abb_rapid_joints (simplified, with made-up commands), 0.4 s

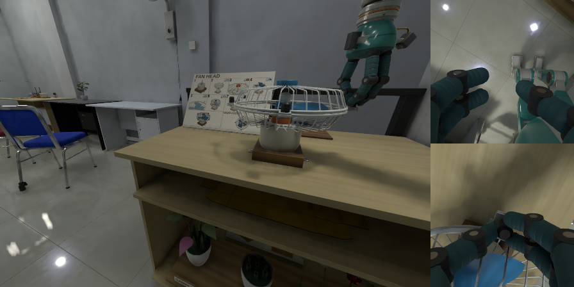R joints 126 89 -100 93 -73 84 35, 526 -384 172, 0 -1 -100, -99 13 0, 5, tips 0 -12 145, 12 10 146, -12 10 146. L joints 121 94 -58 127 -57 104 -22, 351 254 294, 0 0 -100, 1 -100 0, 25, tips 0 22 145, 12 -21 146, -12 -21 146. Torso joints 388. Base. Camera 188 -11 197, 93 -11 -34, -12 -99 0
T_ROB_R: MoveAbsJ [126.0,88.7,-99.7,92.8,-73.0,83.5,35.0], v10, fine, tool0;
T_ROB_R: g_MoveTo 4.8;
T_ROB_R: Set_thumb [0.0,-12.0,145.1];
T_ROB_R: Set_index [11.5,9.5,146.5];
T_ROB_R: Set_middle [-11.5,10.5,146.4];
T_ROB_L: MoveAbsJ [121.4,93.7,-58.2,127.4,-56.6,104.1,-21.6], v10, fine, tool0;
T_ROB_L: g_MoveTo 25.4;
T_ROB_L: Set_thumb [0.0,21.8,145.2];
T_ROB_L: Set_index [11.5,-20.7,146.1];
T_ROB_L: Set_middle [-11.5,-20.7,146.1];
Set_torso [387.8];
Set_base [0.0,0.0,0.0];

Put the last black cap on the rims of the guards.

T_ROB_R: MoveAbsJ [126.0,88.7,-99.7,92.8,-73.1,83.4,35.0], v10, fine, tool0;
T_ROB_R: g_MoveTo 16.6;
T_ROB_R: Set_thumb [0.0,-18.5,145.3];
T_ROB_R: Set_index [11.5,17.2,146.6];
T_ROB_R: Set_middle [-11.5,17.3,146.5];
T_ROB_L: g_MoveTo 25.5;
T_ROB_L: Set_thumb [0.0,21.1,145.8];
T_ROB_L: Set_index [11.5,-20.8,146.0];
T_ROB_L: Set_middle [-11.5,-20.8,146.1];
